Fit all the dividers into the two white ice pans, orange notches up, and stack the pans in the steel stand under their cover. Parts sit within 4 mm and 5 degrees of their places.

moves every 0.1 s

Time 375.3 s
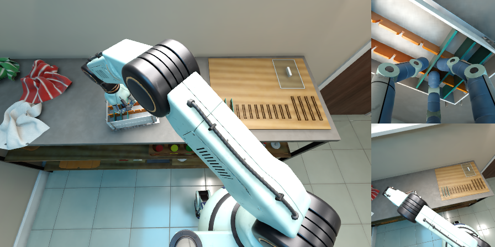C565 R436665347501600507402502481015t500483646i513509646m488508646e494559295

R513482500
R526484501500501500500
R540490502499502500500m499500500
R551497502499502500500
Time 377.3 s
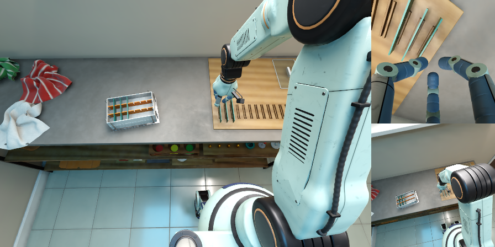C565 R545659351500600501400500497018t500483646i515509646m486508646e551527298

R545518501499502500500
R536527502
R520527502
R507521500
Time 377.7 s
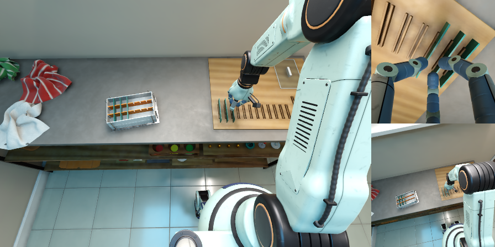C565 R561669351499600500400499499018t500483646i515509646m486508646e559533305

R501511499
hold
hold
hold
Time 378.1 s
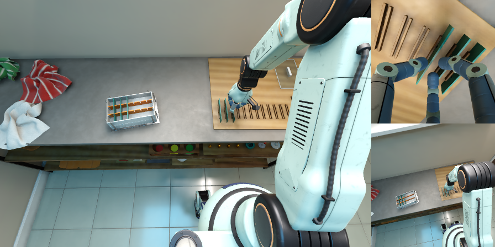C565 R561671351500600500400500499018t500483646i515509646m486508646e559534306

R499505500
R499511500
R500513500
R500511501t500504500i496497500m503498500
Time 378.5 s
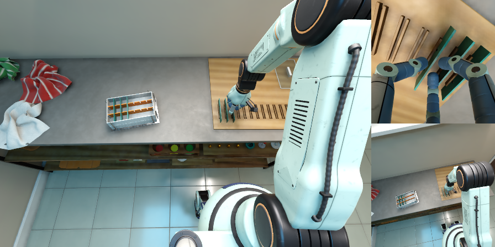C565 R561676351500600500400500499018t500483646i515509646m486508646e559537308

R500507500
R500503500t500504500i496497500m504498500
Rt500504500i496498500m504498500
Rt500504500i496498500m504498500
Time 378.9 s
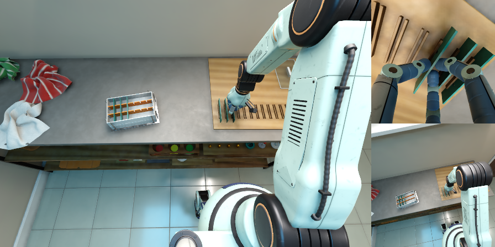C565 R561677351500600500400500499008t500488646i510506647m489506646e559538310

Rt500504500i496498500m504498500
Rt500499500i499499500m504497500
Rm504497500
R500499500t500502499i498498499m501499499
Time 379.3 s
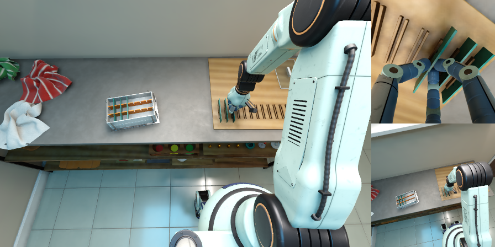C565 R561677351500600500400500499005t500487647i508505647m493505647e559538310

R500493500t500513494i485491490m513492490
R500483500t500523487i473484479m525485479
R497468500t500529481i467481469m532481469
R491458500500499500500
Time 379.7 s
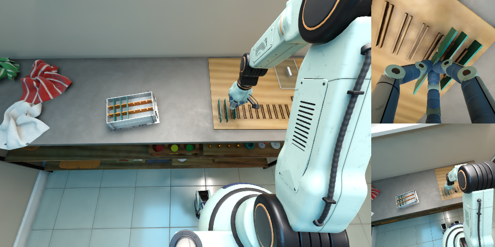C565 R560667351500600501400500498000t500491646i505504645m495504645e558533305

R477459499500498500500t500527481
R463467499500498500500i469481470
R453478499500498500500
R449488499501498500500
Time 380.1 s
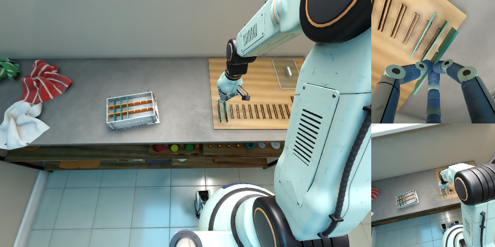C565 R543654351500600501400500495000t500491646i505504645m495504645e552525296

R447495499501498501500
R446498500501497501500
R446500499
R447500499500498501500
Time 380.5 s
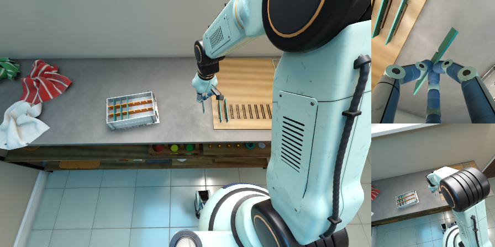C565 R522653350500600503400500492000t500491646i505504645m495504645e541525294

R447500499501497501500
R446500499501497501500
R446501499501497501500
R446500499501497501500
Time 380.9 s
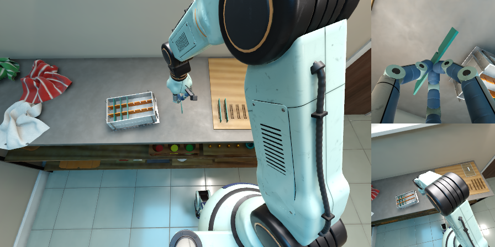C565 R495653350500600504401500487000t500491646i505504645m495504645e529529294

R446500499501498501500
R446500499501498501500
R446500499501497501500
R446500499502497500500
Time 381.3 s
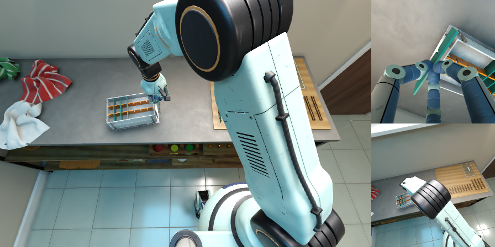C565 R471653349499600505401500484000t500492646i505504645m495504645e517535294

R447500499502498500500
R447501499501498501500
R450504499501497501500
R457507499
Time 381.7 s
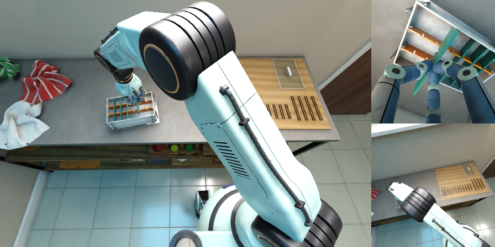C565 R448654348499600507402501480000t500492646i505504645m495504645e505545294

R473511499501499501500
R489514500
R498510500
hold
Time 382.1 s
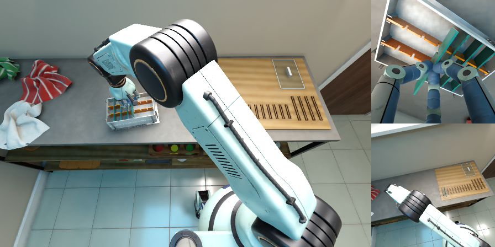C565 R443659348499600508402500479000t500492646i505504645m495504645e500551294

hold
hold
R500501501499499500500
R500503501498499500500
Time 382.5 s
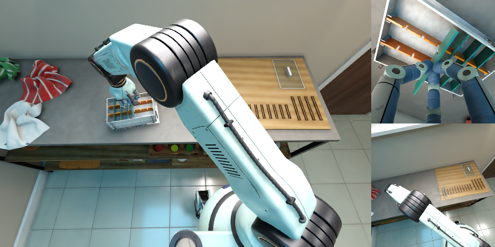C565 R443659348498600507402500479000t500492646i505504645m495504645e500551295

R500505500
R500506499
R500506499
R500506499
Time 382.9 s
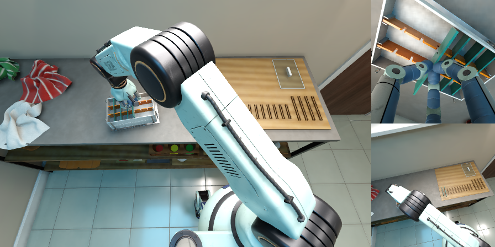C565 R443661348498600506402500479000t500492646i505504645m495504645e499553295

R500507500498500499500
R499508501496500499500
R499508502495500499500
R500508502496500499500
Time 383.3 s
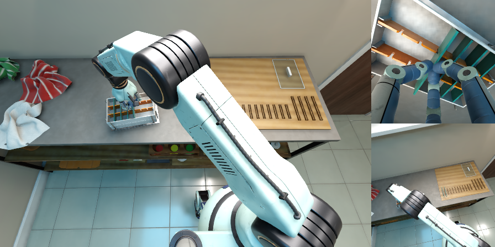C565 R443665348500600500402500479000t500492646i505504645m495504645e498557297

R500506501
R500504500499500500500
hold
hold
hold
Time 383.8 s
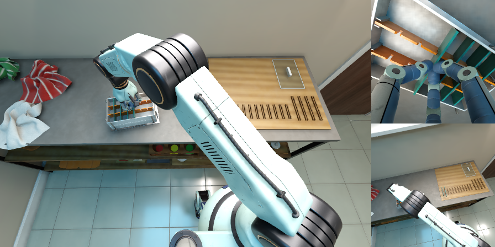C565 R443666348500600499402500479000t500492646i505504645m495504645e498559298

R500503500t500514492i483489487m517489487
R500505500t500499500i499500500m501500500
R500504500t500498500i502501500m498501500
Rt500497500i503502500m497502500
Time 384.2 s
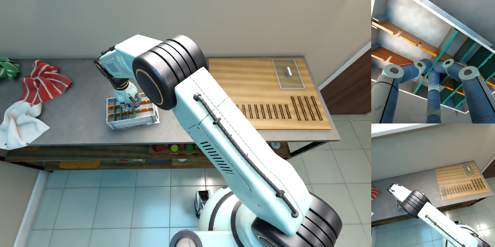C565 R443668348500600499402500479004t500488646i507506646m493505646e497560299

R500497500t500497499i503502499m497502499
R500493500t500501499i500500499m500500499
R500487500t500497500i505502500m495502500
R502483500i505502501m495502501
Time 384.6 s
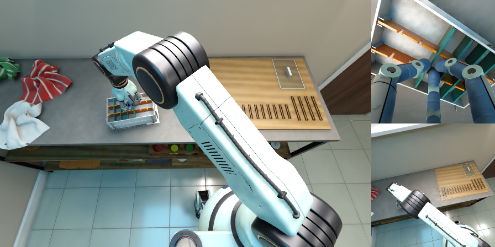C565 R443665348500600499402500479007t500487646i509507645m491507645e498558298

R512482500t500496501i505502501m495502501
R525484500500501500500i503501501m497501501
R539490501500503500500
R550497501500503500500
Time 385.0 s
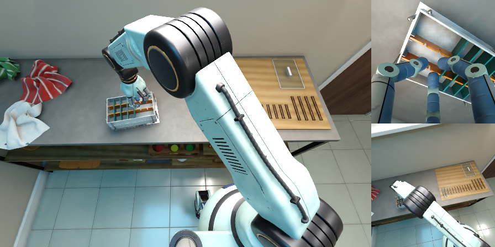C565 R456658349500600499402499481017t500483646i514508646m486508646e505548297

R554500501500503499500
R554500501500503499500m499500500
R554500501500503500500
R554499501500503500500
